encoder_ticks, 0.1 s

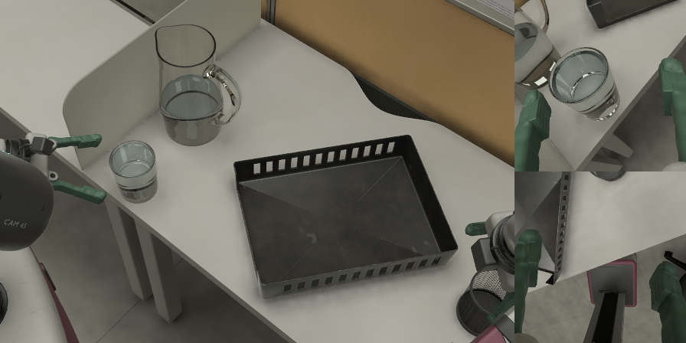R joints 73 22 46 -149 109 -149, 610 -141 330, 15 18 -97, -34 -91 -22, 100. L joints -55 44 110 -20 17 -135, 243 389 133, 85 -23 -46, -30 -95 -9, 100. Torso joints 823. Camera 152 -334 1106, 28 49 -82, 88 -48 2
2883,2295,2570,353,3287,354,100,1426,2553,3303,1824,2243,516,100,823

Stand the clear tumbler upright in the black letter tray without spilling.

2882,2295,2570,353,3286,354,100,1435,2515,3298,1868,2226,508,100,823
